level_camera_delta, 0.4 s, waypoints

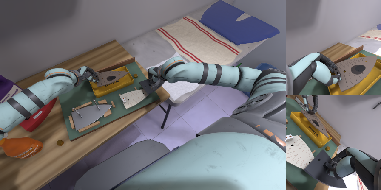R 62 524 386, 0 100 0, -47 0 88, 8, tips 13 27 105, 17 48 106, 3 49 105. L -205 520 401, 50 84 20, 37 0 -93, 19, tips 12 -23 104, 17 -55 106, 3 -54 105. Base. Camera 621, 3 86 51, 100 -3 0

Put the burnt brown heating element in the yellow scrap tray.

R500499500500500500492t502513496i499488496m500497498 L500508500501500500485t503478492i501517494m500508497 B500500500
